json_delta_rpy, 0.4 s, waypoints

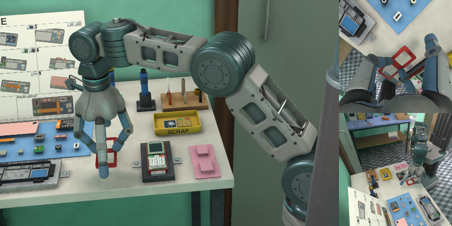R 539 356 71, 0 0 -100, -17 -99 0, 28, tips 0 -22 158, 102 0 154, 0 24 158, -99 0 156. Base. Camera -378 407 705, 83 -19 -52, -25 -97 -4

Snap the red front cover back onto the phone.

{"arm": {"position": {"x": -8.8, "y": -92.9, "z": 0.9}, "rotation": {"roll": -0.1, "pitch": 0.2, "yaw": -0.1}, "grip": 0.08, "thumb": {"thumb_x": 0.0, "thumb_y": 13.3, "thumb_z": -6.3}, "index": {"index_x": -2.9, "index_y": 0.0, "index_z": 1.5}, "middle": {"middle_x": 0.0, "middle_y": -22.1, "middle_z": -11.0}, "ring": {"ring_x": 1.2, "ring_y": 0.0, "ring_z": 0.7}}, "base": {"forward": 0.2, "left": 0.0, "turn_left": 0.0}}
